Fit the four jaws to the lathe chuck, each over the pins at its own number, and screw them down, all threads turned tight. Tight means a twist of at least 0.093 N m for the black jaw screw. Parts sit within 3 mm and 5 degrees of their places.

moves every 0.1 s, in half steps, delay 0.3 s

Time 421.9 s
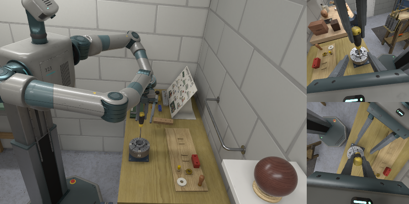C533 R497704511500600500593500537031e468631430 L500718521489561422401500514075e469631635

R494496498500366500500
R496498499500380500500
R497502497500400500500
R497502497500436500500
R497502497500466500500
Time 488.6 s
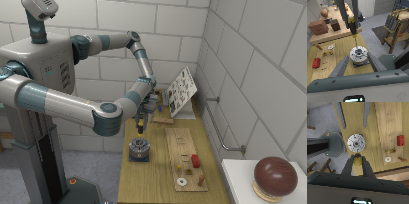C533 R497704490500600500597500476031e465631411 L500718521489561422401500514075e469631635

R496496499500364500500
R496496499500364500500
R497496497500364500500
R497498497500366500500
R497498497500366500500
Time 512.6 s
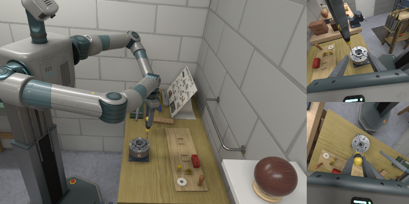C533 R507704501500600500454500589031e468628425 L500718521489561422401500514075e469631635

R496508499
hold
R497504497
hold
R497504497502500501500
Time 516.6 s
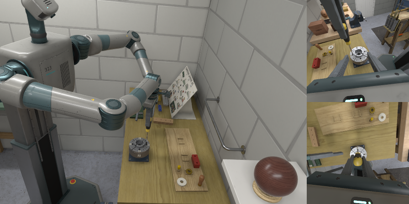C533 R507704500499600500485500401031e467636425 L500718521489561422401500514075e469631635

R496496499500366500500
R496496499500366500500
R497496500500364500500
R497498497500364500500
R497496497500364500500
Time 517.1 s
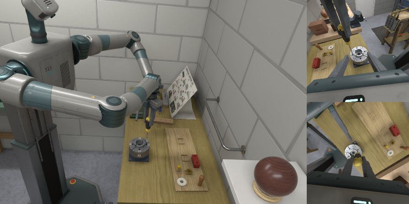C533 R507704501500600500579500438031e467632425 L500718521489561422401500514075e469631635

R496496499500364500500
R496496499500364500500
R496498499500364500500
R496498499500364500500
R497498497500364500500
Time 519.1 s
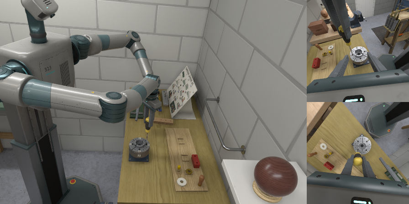C533 R507706501500600500436500577031e468628425 L500718521489561422401500514075e469631635

R498504499501626498500e499522504
R498504499500634500500
R498504499500634500500
R497504497501634498500
R497504497501636498500
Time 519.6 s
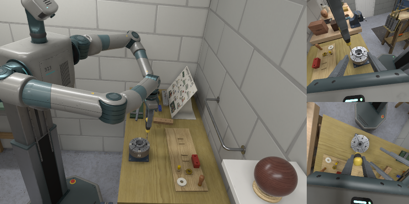C533 R507706501500600500485500599031e468628425 L500718521489561422401500514075e469631635

R497504497501636498500
R498504499500636500500
R498504499500634500500
R497504497500634500500
R497504497500636500500
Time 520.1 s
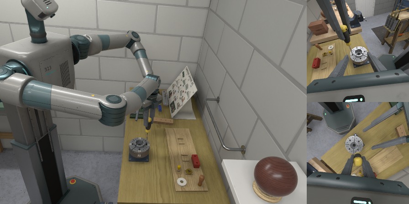C533 R507706501500600500578500563031e468631425 L500718521489561422401500514075e469631635

R497506497500636500500
R497506497500636500500
R497506497500636500500
R495506496500636500500
R495506496500634500500
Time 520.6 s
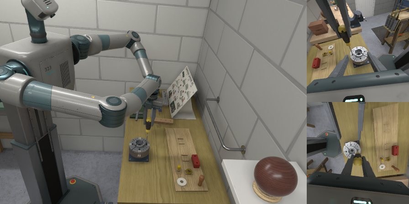C533 R507706501499600500593500464031e467633426 L500718521489561422401500514075e469631635

R495506496500634500500
R496506499500636500500
R494506498500636500500
R494506498500636500500
R494506498500634500500
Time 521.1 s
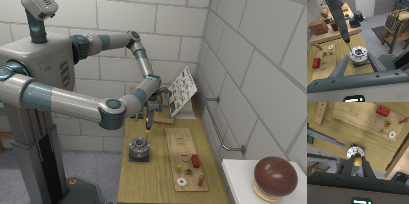C533 R507706500500600500517500401031e467636425 L500718521489561422401500514075e469631635

R496504499500630500500e495530506
R496498499500586500500
R496490499500530500500
R497488497502462501500e504478501
R496488499502410501500
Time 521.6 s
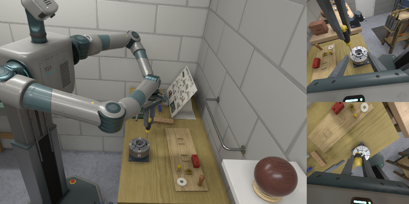C533 R507706500500600500425500434031e466639425 L500718521489561422401500514075e469631635

R497492497500378500500
R496496499501368498500
R498496499501364498500
R497498500500364500500
R497498500500364500500
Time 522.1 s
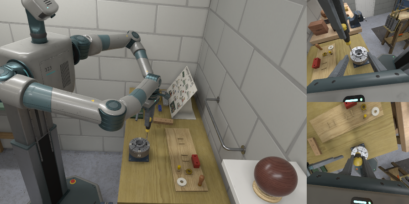C533 R507704500499600500464500407031e467637425 L500718521489561422401500514075e469631635

R497498500500364500500
R497496500500366500500
R496496499500366500500
R496496499500364500500
R497498497500364500500
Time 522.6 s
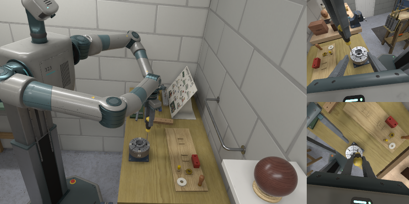C533 R507705501500600500564500423031e467633425 L500718521489561422401500514075e469631635

R497496497500364500500
R496498499500364500500
R496498499500364500500
R496498499499364502500
R496496499499364502500
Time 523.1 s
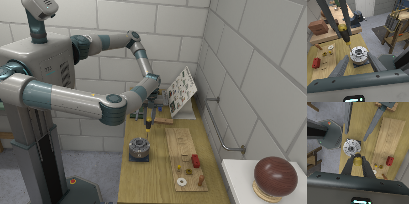C533 R507704501500600500598500518031e468630425 L500718521489561422401500514075e469631635

R496496499500364500500
R497496497500366500500
R497498497500366500500
R497498497500366500500
R497500497500380500500
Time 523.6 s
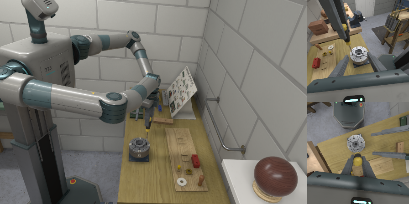C533 R507705501500600500532500595031e468628425 L500718521489561422401500514075e469631635

R497500497500400500500
R497502497500436500500
R496502499500466500500
R496504499
R496508499
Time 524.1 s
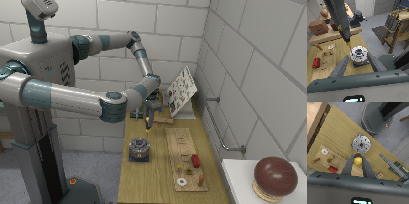C533 R507705500500600500444500583031e468627425 L500718521489561422401500514075e469631635

hold
hold
hold
R498506499500546500500
R498506499500592500500
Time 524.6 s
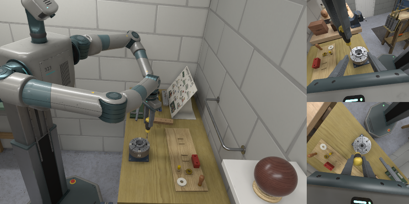C533 R507706500500600500437500578031e468628425 L500718521489561422401500514075e469631635

R497506500500624500500e497522503
R497506500501634498500
R497506497501636498500
R497506497501636498500
R498506499501634498500
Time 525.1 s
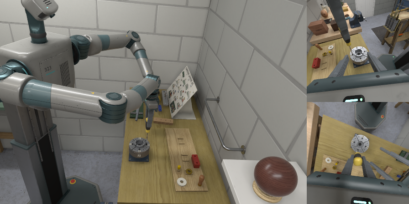C533 R507706501500600499486501599031e468628425 L500718521489561422401500514075e469631635

R498506499500634500500
R498506499500636500500
R497506497500636500500
R497506497501636498500
R497506497501636498500
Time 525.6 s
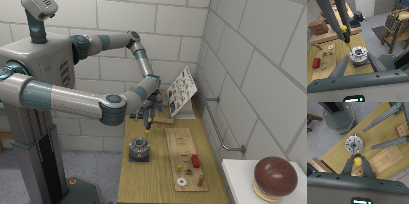C533 R507706501500600500578501562031e468631426 L500718521489561422401500514075e469631635

R497506497500636500500
R497506497500634500500
R497506497500634500500
R497506497500636500500
R495506496500636500500
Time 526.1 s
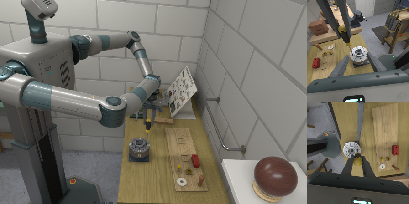C533 R507706501500600500593500463031e467633426 L500718521489562422401500514075e469631635

R495506496500636500500
R495506496500634500500
R494506498500636500500
R494506498500636500500e494528500
R494506498500636500500
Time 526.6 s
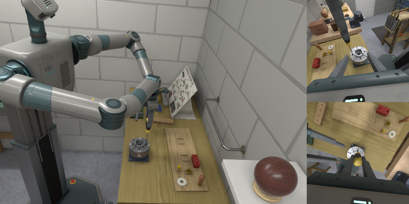C533 R507706500500600500515500401031e467635425 L500718521489561422401500514075e469631635

R496504499500628500500
R496498499500586500500
R496490499500530500500
R497488497502462501500
R497488497502408501500
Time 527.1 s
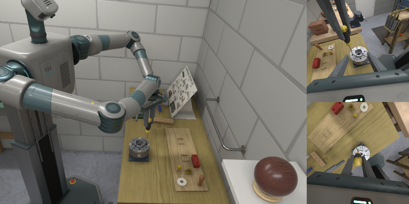C533 R507706500500600500424500434031e466639425 L500718521489561422401500514075e469631635

R497494497500378500500
R496496499501368498500
R497496500501366498500
R497498500500364500500
R497498500500364500500
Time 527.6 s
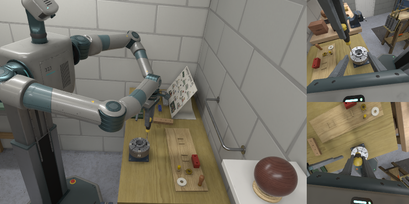C533 R507705500499600500463500407031e467638425 L500718521489561422401500514075e469631635

R497498500500364500500
R497496497500366500500
R496496499500366500500
R496496499500364500500
R496498499500364500500
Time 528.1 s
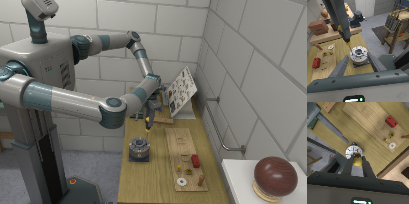C533 R507705501500600500563500422031e467634425 L500718521489561422401500514075e469631635

R496498499500364500500
R497496500500364500500
R496496499500364500500
R496496499499364502500
R494498498499364502500
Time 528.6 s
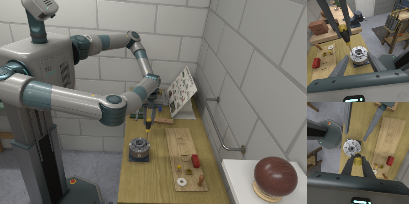C533 R507705501500600500599500517031e468631425 L500718521489561422401500514075e469631635

R497498497500364500500
R497498497500366500500
R497496497500366500500
R497496497500366500500
R496498499500380500500
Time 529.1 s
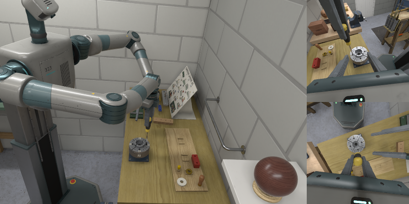C533 R507705501500600500533500594031e468629425 L500718521489561422401500514075e469631635

R497502497500400500500
R497502497500436500500
R498502499500466500500
R497504500
R496508499
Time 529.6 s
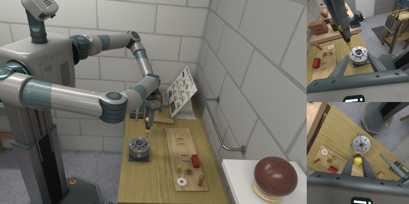C533 R507705500500600500445500584031e468628425 L500718521489561422401500514075e469631635

R496506499
R496506499
hold
hold
R498506499500548500500
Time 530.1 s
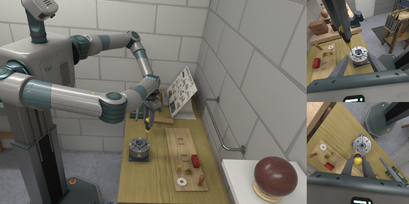C533 R507706500500600500437500578031e468628425 L500718521489561422401500514075e469631635

R498506499500596500500e497522503
R497506500501628498500
R496506499501638498500
R497506497501640498500
R497506497501640498500
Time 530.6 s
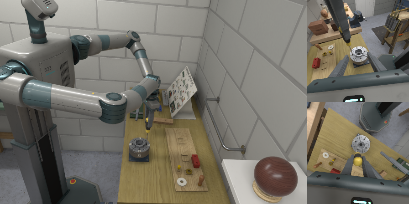C533 R507706501500600499468501595031e468629426 L500718521489561422401500514075e469631635

R498506499501640498500
R498506499500640500500
R498506499500640500500
R497506497501636498500
R497506497501622498500
